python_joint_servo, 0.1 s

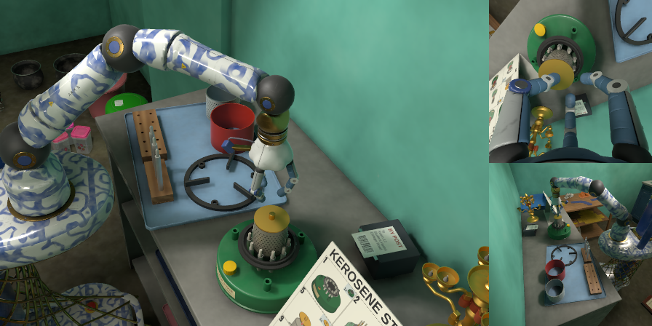R joints -2 44 -49 67 32 81 -80, 571 -224 255, 2 -2 -100, 78 62 0, 37, tips 0 -27 146, 23 13 146, -23 13 147. Torso joints 572. Base. Camera 284 -960 1052, 22 70 -68, 96 -26 4
arm.servo_j([-0.042, 0.764, -0.855, 1.165, 0.555, 1.411, -1.402])
arm.gripper.move(0.037)
arm.move_thumb(0.000, -0.027, 0.146)
arm.move_index(0.023, 0.013, 0.146)
arm.move_middle(-0.023, 0.013, 0.147)
torso.move(0.572)
base.move(0.000, 0.000, 0.000)

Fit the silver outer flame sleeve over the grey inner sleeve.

arm.servo_j([-0.175, 0.709, -0.866, 1.280, 0.544, 1.349, -1.458])
arm.gripper.move(0.068)
arm.move_thumb(0.000, -0.044, 0.146)
arm.move_index(0.038, 0.022, 0.146)
arm.move_middle(-0.038, 0.022, 0.147)
torso.move(0.571)
